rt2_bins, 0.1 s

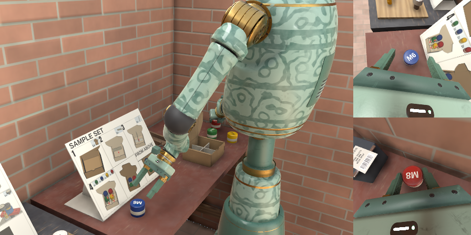R 400 -507 57, 44 -60 -67, -81 -59 0, 53. L 317 324 98, 28 69 -67, 93 -37 0, 85. Base. Camera -297 1161 784, 46 -81 -37, -86 -50 1

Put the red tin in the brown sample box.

0 125 135 139 129 127 130 156 128 128 128 128 128 128 58 128 128 128
